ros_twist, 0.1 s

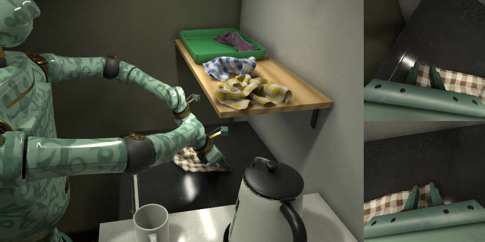R 674 54 17, 63 8 -77, 13 -99 0, 27. L 625 283 16, 44 11 -89, 26 -97 1, 27. Base. Camera 348 -768 679, 18 86 -48, 98 -21 -1

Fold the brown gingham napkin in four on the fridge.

right_twist: {linear: {x: 0.000, y: 0.000, z: 0.000}, angular: {x: 0.00, y: 0.00, z: 0.00}}
right_gripper: {position: 0.023}
left_twist: {linear: {x: -0.003, y: -0.010, z: 0.001}, angular: {x: 0.00, y: 0.00, z: 0.00}}
left_gripper: {position: 0.023}
cmd_vel: {linear: {x: 0.000, y: 0.000}, angular: {z: 0.00}}
